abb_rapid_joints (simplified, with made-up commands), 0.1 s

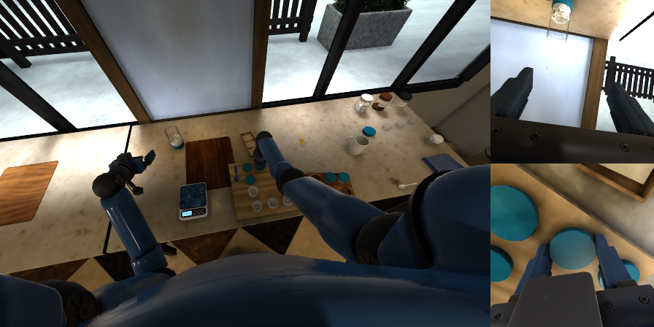R joints -2 36 38 0 -74 -43, 620 -199 30, 0 0 -100, 71 -71 0, 57. L joints 20 1 123 18 -69 -18, 576 330 312, 85 0 -53, 0 100 0, 94. Torso joints 741. Base. Head -10 57. Camera 99 -12 894, 53 -10 -84, -18 -98 0
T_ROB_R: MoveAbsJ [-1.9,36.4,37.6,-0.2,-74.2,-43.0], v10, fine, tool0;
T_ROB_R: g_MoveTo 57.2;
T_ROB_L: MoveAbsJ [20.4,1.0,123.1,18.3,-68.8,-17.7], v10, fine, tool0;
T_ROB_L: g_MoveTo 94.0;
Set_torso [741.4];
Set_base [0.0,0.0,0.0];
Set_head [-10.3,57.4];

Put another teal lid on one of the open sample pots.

T_ROB_R: MoveAbsJ [-1.9,35.0,41.9,-0.2,-77.0,-43.0], v200, fine, tool0;
T_ROB_R: g_MoveTo 47.2;
T_ROB_L: MoveAbsJ [20.4,1.0,123.2,18.4,-68.8,-17.7], v10, fine, tool0;
Set_head [-10.3,57.3];
